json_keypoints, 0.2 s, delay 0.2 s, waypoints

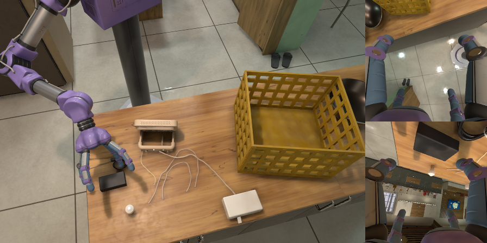R 655 -531 993, 79 -21 -58, 52 74 44, 188, tips 0 -104 179, 103 0 179, 0 104 179, -104 0 179. L 349 362 1334, 36 -3 -93, 3 -100 5, 195, tips 0 110 179, 110 0 179, 0 -110 179, -110 0 179. Camera 1082 -556 1902, -39 36 -85, 66 75 2
{"right": {"points": [560.4, -506.8, 1063.1, 601.0, -608.3, 947.8, 708.5, -454.7, 1038.5], "thumb": [0.0, -104.1, 179.1], "index": [103.4, 0.0, 178.7], "middle": [0.0, 103.8, 178.9], "ring": [-103.8, 0.0, 178.9]}, "left": {"points": [305.7, 365.7, 1445.8, 351.8, 254.1, 1338.9, 345.3, 469.1, 1328.6], "thumb": [0.0, 109.8, 178.8], "index": [109.9, 0.0, 178.8], "middle": [0.0, -109.9, 178.8], "ring": [-109.9, 0.0, 178.8]}}

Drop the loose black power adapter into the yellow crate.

{"right": {"points": [576.4, -506.0, 1052.2, 576.5, -590.9, 918.3, 726.4, -479.6, 1008.0], "thumb": [0.0, -104.0, 179.1], "index": [103.5, 0.0, 178.7], "middle": [0.0, 103.3, 178.7], "ring": [-103.2, 0.0, 178.7]}, "left": {"points": [305.8, 365.6, 1445.9, 351.8, 253.9, 1339.1, 345.4, 468.9, 1328.6]}}
